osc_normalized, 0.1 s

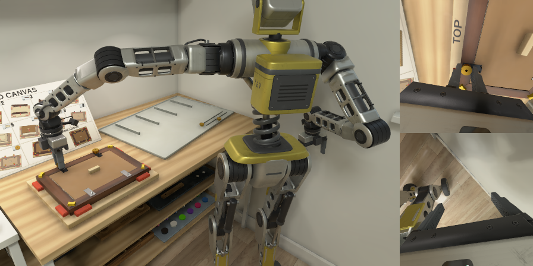R 112 -308 -16, -1 -20 -98, 11 -97 20, 110. L 85 739 66, 0 0 -100, -84 -55 0, 23. Base. Camera -826 439 637, 86 -20 -46, -21 -98 4

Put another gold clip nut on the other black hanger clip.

[0.000, 0.000, 0.000, 0.000, 0.000, 0.000, -1.00, 0.000, 0.000, 0.000, 0.000, -0.001, -0.358, 1.00, 0.000, 0.000, 0.000]
